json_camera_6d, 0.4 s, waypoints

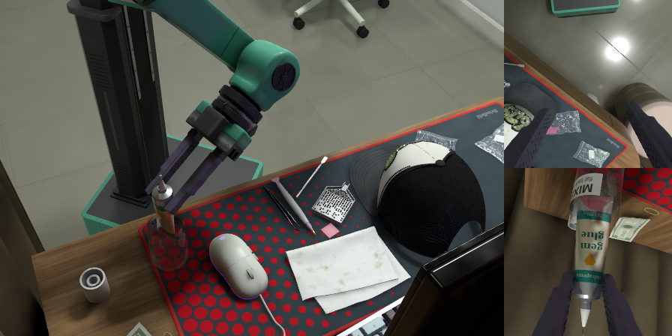R -120 39 708, -64 77 -4, 72 58 -38, 29. L 235 -344 860, -4 66 75, 33 -70 63, 80. Camera 1469, 4 -66 -75
{"right": {"position": [-0.120, 0.039, 0.708], "rotation": [0.270, 0.273, 0.924, 0.724, 0.575, -0.381], "gripper": 0.029}, "left": {"position": [0.235, -0.344, 0.860], "rotation": [-0.943, -0.273, 0.192, 0.332, -0.701, 0.632], "gripper": 0.080}}

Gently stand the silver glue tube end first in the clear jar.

{"right": {"position": [-0.126, 0.064, 0.741], "rotation": [0.306, 0.292, 0.906, 0.724, 0.547, -0.420], "gripper": 0.028}, "left": {"position": [0.236, -0.343, 0.860], "rotation": [-0.943, -0.273, 0.193, 0.332, -0.700, 0.632], "gripper": 0.080}}
